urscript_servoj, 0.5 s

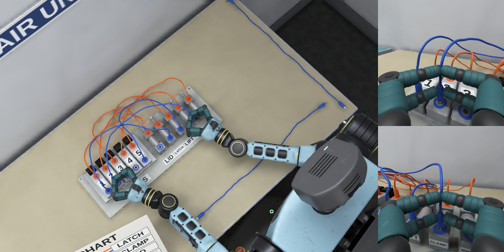R joints 0 1 -29 82 69 25 23, 576 -67 92, 100 9 2, 9 -100 1, 0, tips 19 -6 109, 19 7 109, -19 10 108, -19 -12 108. L joints 4 5 -7 79 76 20 21, 627 278 93, 97 23 -2, 23 -97 0, 0, tips 19 6 109, 19 -7 109, -19 -12 108, -19 10 108. Torso joints 809. Base. Camera 130 343 1703, 24 -22 -94, -76 -64 -4
servoj([0.0034, 0.0226, -0.5010, 1.4231, 1.2027, 0.4392, 0.4030]) # right
rq_move(255) # right
set_thumb([0.019, -0.006, 0.109]) # right
set_index([0.019, 0.007, 0.109]) # right
set_middle([-0.019, 0.010, 0.108]) # right
set_ring([-0.019, -0.012, 0.108]) # right
servoj([0.0675, 0.0787, -0.1148, 1.3737, 1.3180, 0.3491, 0.3644]) # left
rq_move(255) # left
set_thumb([0.019, 0.006, 0.109]) # left
set_index([0.019, -0.007, 0.109]) # left
set_middle([-0.019, -0.012, 0.108]) # left
set_ring([-0.019, 0.010, 0.108]) # left
set_torso([0.809])
set_base([0.000, 0.000, 0.0000])

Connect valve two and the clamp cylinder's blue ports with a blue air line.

servoj([0.0072, 0.0236, -0.5037, 1.4160, 1.2008, 0.4424, 0.4089]) # right
rq_move(254) # right
set_thumb([0.019, -0.004, 0.107]) # right
set_index([0.019, 0.002, 0.106]) # right
set_middle([-0.019, 0.006, 0.106]) # right
set_ring([-0.019, -0.008, 0.106]) # right
servoj([0.0760, 0.0906, -0.1295, 1.3518, 1.3060, 0.3629, 0.3938]) # left
set_thumb([0.019, 0.003, 0.107]) # left
set_index([0.019, -0.002, 0.106]) # left
set_middle([-0.019, -0.008, 0.106]) # left
set_ring([-0.019, 0.006, 0.106]) # left
set_base([0.000, 0.000, -0.0003])
